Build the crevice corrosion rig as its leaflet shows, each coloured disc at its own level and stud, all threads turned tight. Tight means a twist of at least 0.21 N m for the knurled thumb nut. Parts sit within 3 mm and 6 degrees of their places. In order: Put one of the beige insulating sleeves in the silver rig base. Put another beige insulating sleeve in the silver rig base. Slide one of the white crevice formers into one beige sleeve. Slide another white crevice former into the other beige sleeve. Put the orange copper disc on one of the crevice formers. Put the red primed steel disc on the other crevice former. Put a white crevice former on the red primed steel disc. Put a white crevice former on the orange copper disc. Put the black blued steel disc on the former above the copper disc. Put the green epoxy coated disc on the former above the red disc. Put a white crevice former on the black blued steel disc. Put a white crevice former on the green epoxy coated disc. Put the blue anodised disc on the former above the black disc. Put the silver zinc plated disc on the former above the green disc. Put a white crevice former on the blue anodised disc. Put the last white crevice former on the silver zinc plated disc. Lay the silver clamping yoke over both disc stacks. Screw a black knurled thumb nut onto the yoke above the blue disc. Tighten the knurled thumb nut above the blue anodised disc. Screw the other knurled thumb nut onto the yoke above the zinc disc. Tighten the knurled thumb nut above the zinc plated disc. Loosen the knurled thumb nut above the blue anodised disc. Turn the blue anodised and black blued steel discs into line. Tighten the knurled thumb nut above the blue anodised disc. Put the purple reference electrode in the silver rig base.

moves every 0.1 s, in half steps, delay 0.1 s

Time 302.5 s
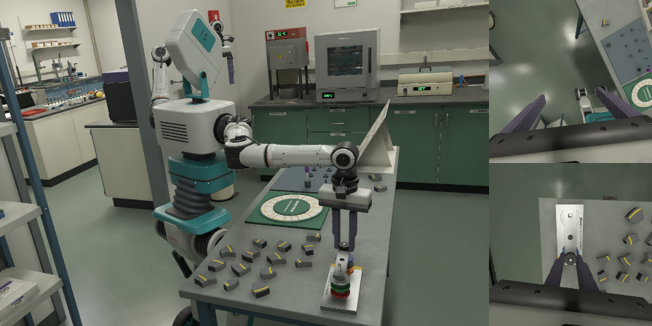C519 R551650485498600502417497556028e485585517 L465564749500600500572500431128e400523721

R496496499499544504500
R496496499499528502500
hold
hold
R496496499501454503500e506502500
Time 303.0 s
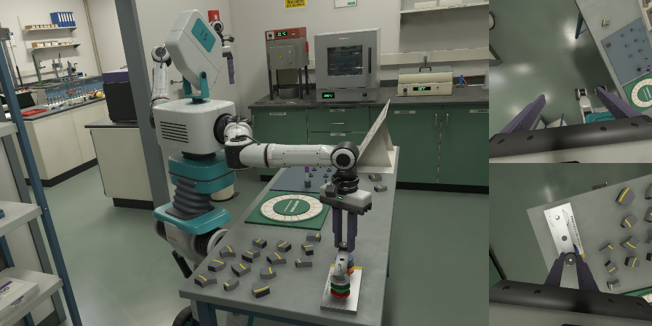C519 R551650485498600502430497572028e485585517 L465564749500600500572500431128e400523721

R496496499502406501500
R496496499503388499500
R496496499503384499500e498504499
R499496497503384499500
R499496497503384499500
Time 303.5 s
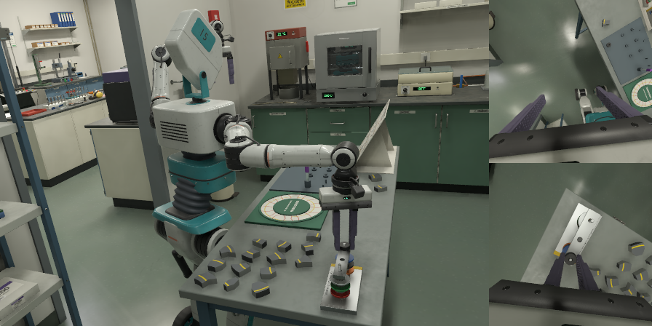C519 R551650485497600501402498481028e485586517 L465564749500600500572500431128e400522721

R499496497501384498500e498500499
R499496497501384498500
R499496497503384497500
R501496498503384497500e498506499
R501496498503384497500
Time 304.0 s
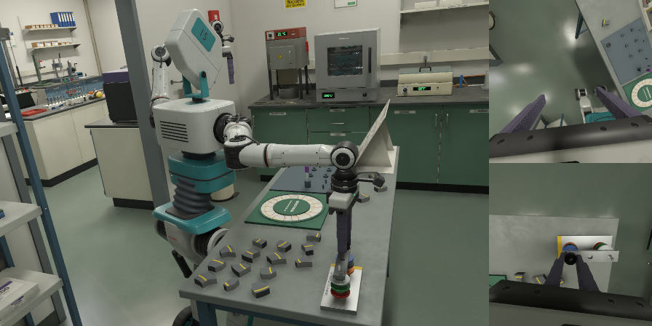C519 R551650484498600500471500404028e485586517 L465564749500600500572500431128e399522721

R500496500503384497500
R500496500503384497500
R500496500505384497500e500506500
R500496500504386499500
R500496500504386499500
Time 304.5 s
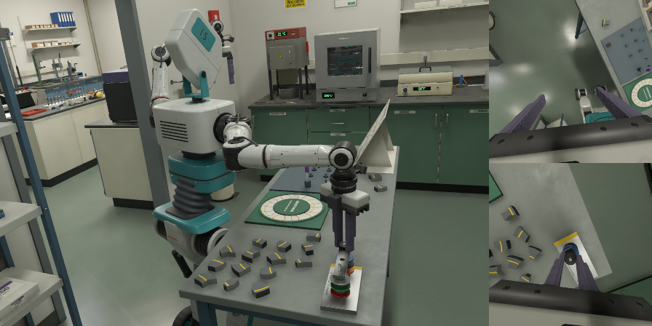C519 R551650484499600501572501430028e484586517 L465564748500600500572500431128e399522721

R499496502504386499500e506504500
R499496502503386499500
R499496502503386499500
R499496502503388499500
R497496501503388499500e504500499
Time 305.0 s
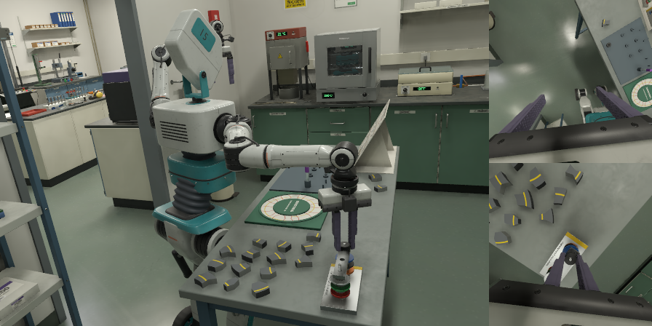C519 R551650484499600502595501531028e485585517 L465564748500600500572500431128e400523721

R497496501504392499500
R497496501504422499500
R497496501503456499500
R497496501501482498500
hold
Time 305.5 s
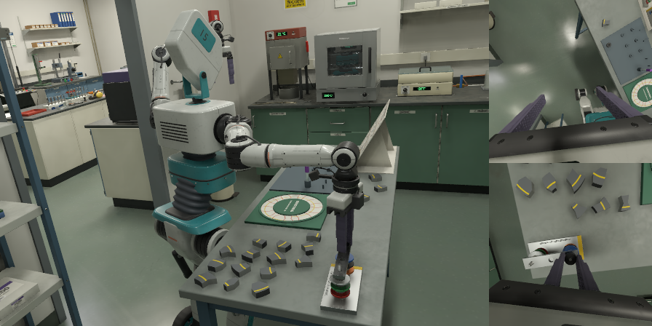C519 R551650484498600502559500580028e486585517 L465564748500600500572500431128e400523721

hold
R497498501500548500500e498508499
R497498501499598502500
R497498501497616501500
R497498501497618503500e498502499
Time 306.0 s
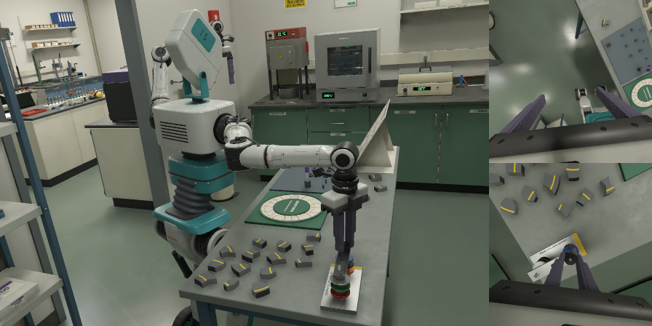C519 R551650484499600503594500535028e485586517 L465564748500600500572500431128e400523721

R497498501499618504500
R497498501499614504500
R497498501499594504500
R497498501499576504500e504498499
R499498502499568504500
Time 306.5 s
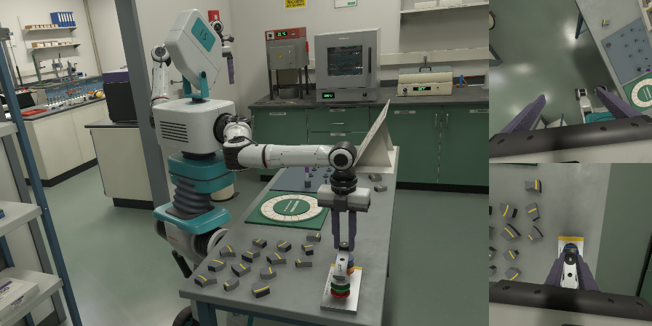C519 R551650484500600502582501443028e484586517 L465564749500600500572500431128e400523721

R500498500499566504500
R500498500499564504500e506502500
R500498500499566502500
R500498500499566502500
R500498500499566502500
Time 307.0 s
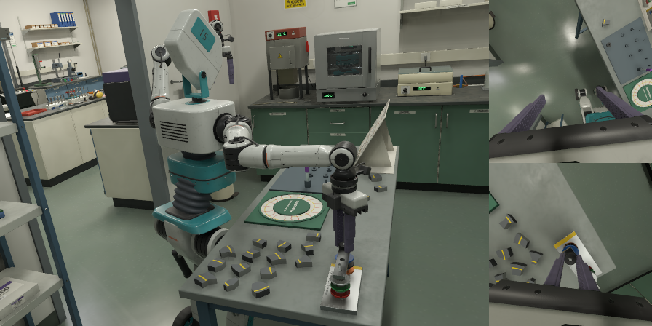C519 R551650484499600501533502406028e485586517 L465564749500600500572500431128e400523721

R500498500499566502500
R500498500499566502500e504502499
R500498500499566502500
R500498500497566501500
R500498500497566503500
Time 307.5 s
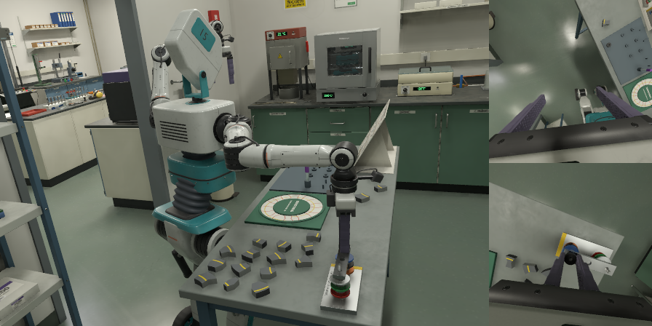C519 R551650484499600502470501404028e485585517 L465564749500600500572500431128e399522721

R498498499497562503500e504502499
R498498499497546501500
R498498499497530501500
R499498497497524501500
R499498497497522501500
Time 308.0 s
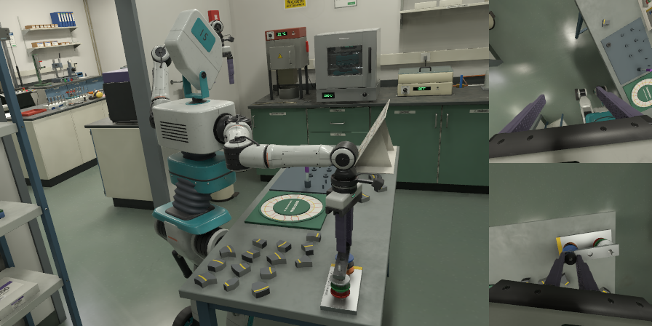C519 R551650485498600502435500424028e485586517 L465564749500600500572500431128e400523721

R499498497497522501500
R498498499497526501500
R498498499497542503500
R498498499497552503500
R499498497497536503500
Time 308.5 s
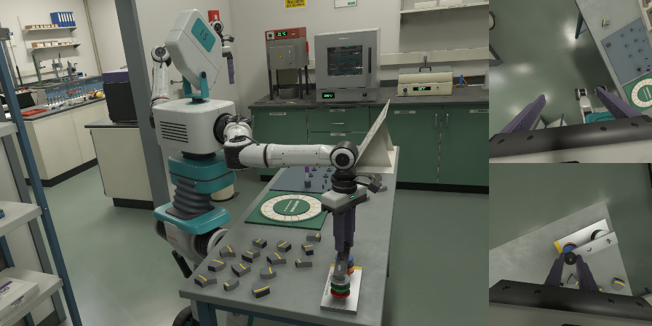C519 R551650485498600502416500445028e485585517 L465564749500600500572500431128e400523721

R499498497499514502500e502504501
hold
hold
R498498499499522502500
R498498499497544503500
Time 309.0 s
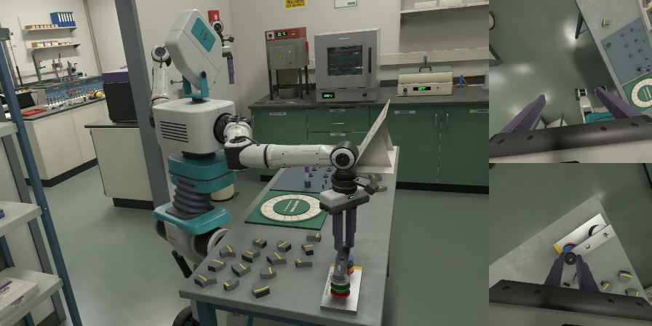C519 R551650485498600502408499461028e485586517 L465564749500600500572500431128e400523721

R499498497497552503500
R499498497499554504500
R498498499499554504500e506502500
R498498499499550504500
R498498499499530504500
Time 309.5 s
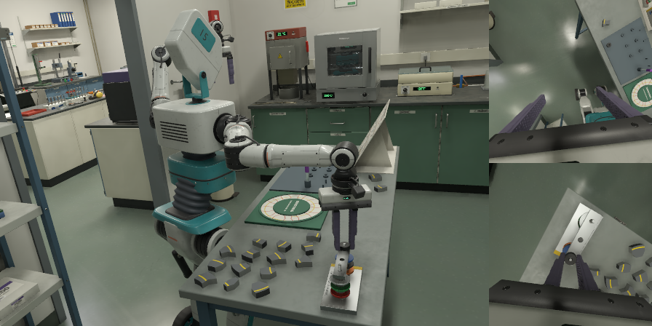C519 R551650485499600502400498509028e485586517 L465564749500600500572500431128e400523721

R496498499499510504500
hold
hold
R498498499499522504500
R498498499499540504500
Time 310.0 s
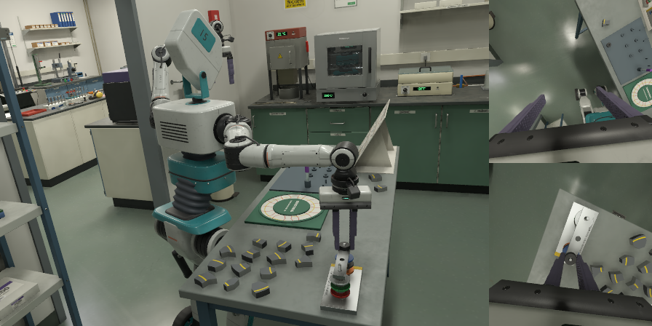C519 R551650485498600502402498520028e485585517 L465564749500600500572500431128e400523721

R498498499499528504500
R496498499499510504500
hold
hold
R496498499499522504500
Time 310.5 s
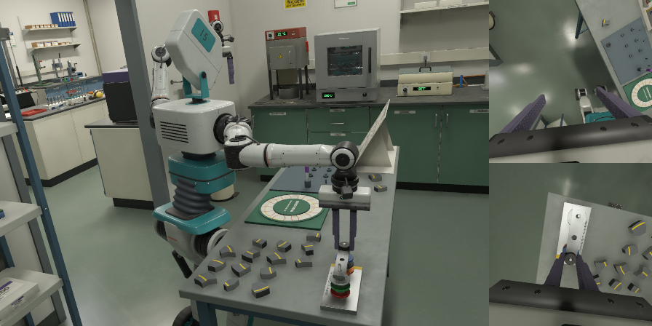C519 R551650485498600502405498532028e485585517 L465564749500600500572500431128e400523721

R498498499499540504500e506502500
R496498499501528504500
R496498499501510503500
hold
hold
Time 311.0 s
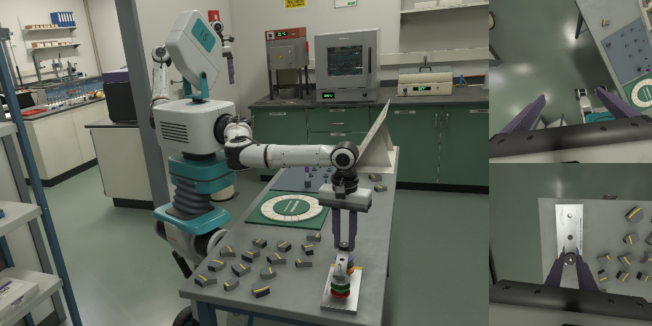C519 R551650485498600502413497550028e485586517 L465564749500600500572500431128e400523721

R496498499499522504500
R496498499499540504500
R496498499501528503500
R496498499501510503500
hold
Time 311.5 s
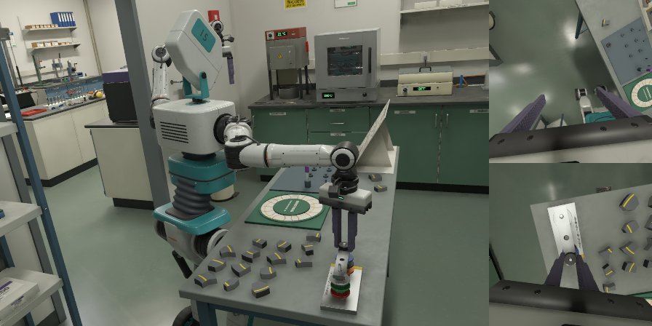C519 R551650485498600502424497565028e485585517 L465564749500600500572500431128e400523721

hold
R496498499501520504500
R496498499501540504500
R496498499501546504500e504500501
R496498499501542504500
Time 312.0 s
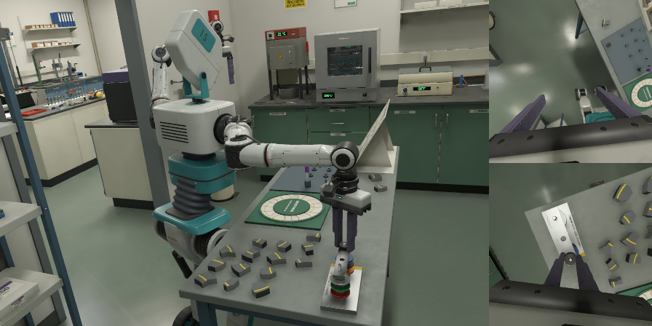C519 R551650485498600503438497578028e486585517 L465564749500600500572500431128e400523721

R496498499501526504500
R496498499501510503500
hold
hold
R496498499501520503500
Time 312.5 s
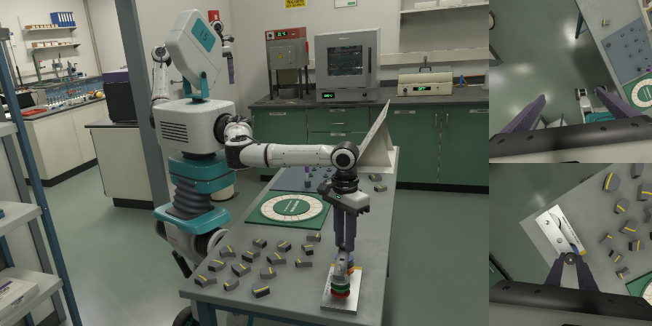C519 R551650484498600503451497587028e486585517 L465564749500600500572500431128e400523721

R496498501501540503500
R496498501501546504500e506502500
R496498501501544504500
R496498501501528503500
hold
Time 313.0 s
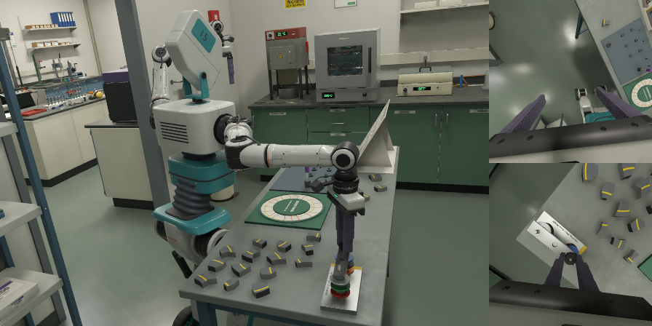C519 R551650484498600503483497599028e486585517 L465564749500600500572500431128e400523721

hold
R497498501501522503500
R497498501501542503500
R497498501499548502500
R500498500499544502500e500504500
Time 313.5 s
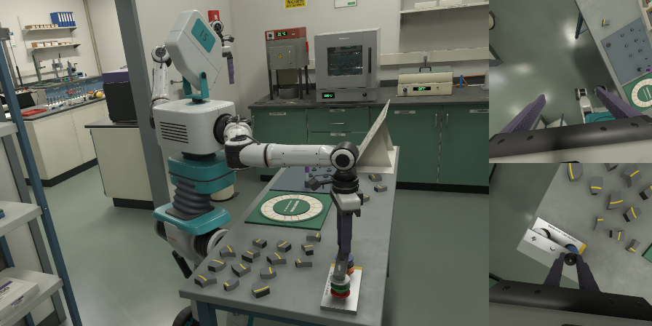C519 R551650484498600503503497600029e486585517 L465564749500600500572500431128e400523721

R502498501501528503500
hold
hold
hold
R503500499497500495510
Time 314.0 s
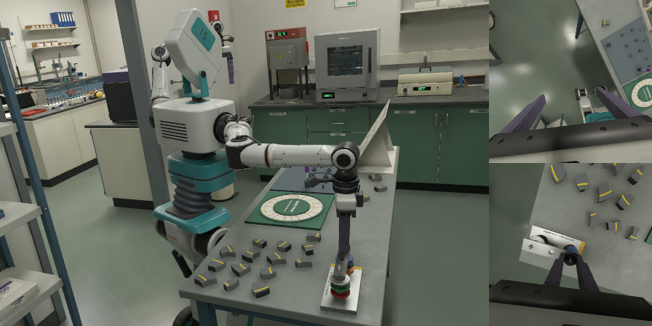C519 R551650485497600504519497598028e486585517 L464564749500600500572500431128e399522721

R503500499494500494500
hold
hold
R502500501498500499500
hold
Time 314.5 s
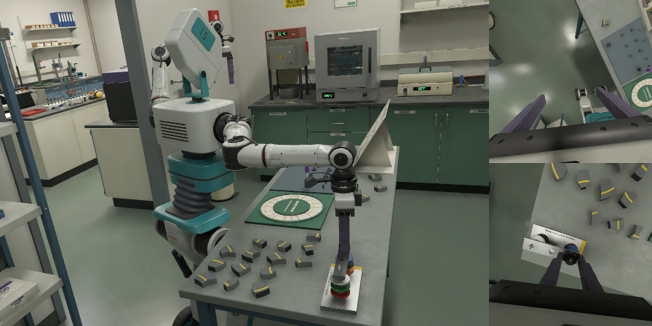C519 R551650484500600500519500598038e484585517 L465564749500600500572500431128e399522721

hold
R500500500
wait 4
R501502498
hold
hold
hold
R500500500500462500500
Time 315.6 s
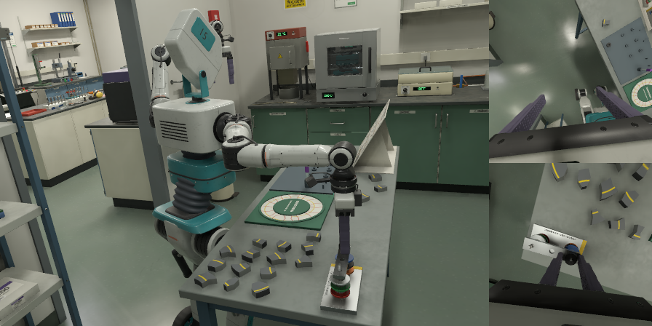C519 R551650484500600500519500598038e484585517 L465564749500600500572500431128e399522721

R500500500500424500500
R500500500500412500500e500504500
R500500500500412500500
R500502500500412500500
R500502500500416500491
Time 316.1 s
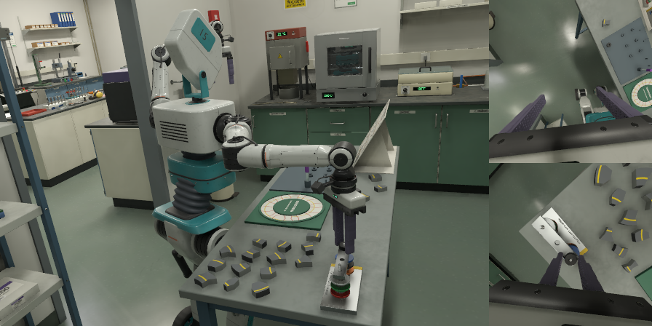C519 R551650484500600500458500591038e484586517 L464564749500600500572500431128e399523721

R500500500500440500500e500502500
R500500500500466500500
R500500500500486500491
hold
R501500498500500500491
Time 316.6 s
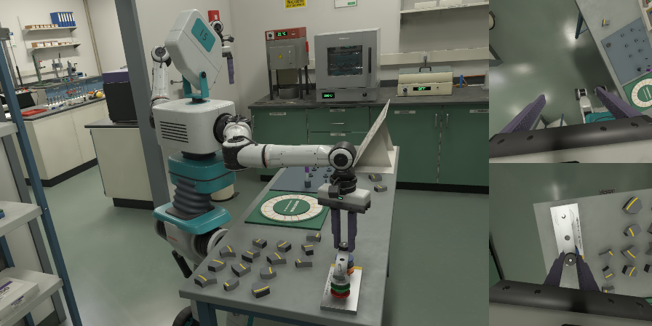C519 R551650484500600501421500561029e484585517 L464564749500600500572500431128e400523721

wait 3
R501500498500524500500
R501500498500548500500
R500500500500558500500e503504499
R502500501500554500500
R504500501500536500500
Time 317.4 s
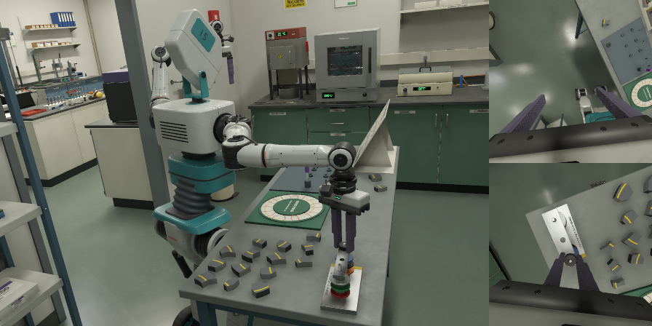C519 R551650484500600500440499580029e484585517 L464564749500600500572500431128e400523721

R503500499500516500500
hold
hold
R501500498498502499513
hold
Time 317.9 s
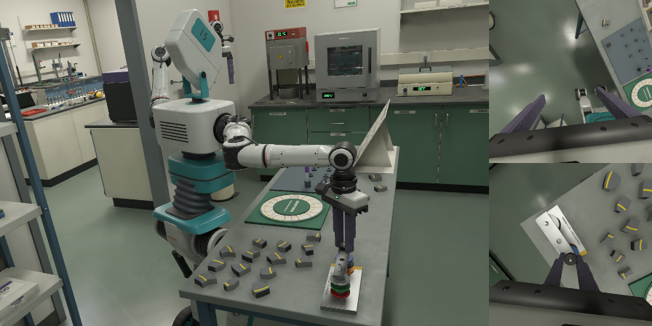C519 R551650484500600500453500588029e484585517 L464564749500600500572500431128e400523721

hold
hold
hold
hold
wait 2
R500500500500500500496
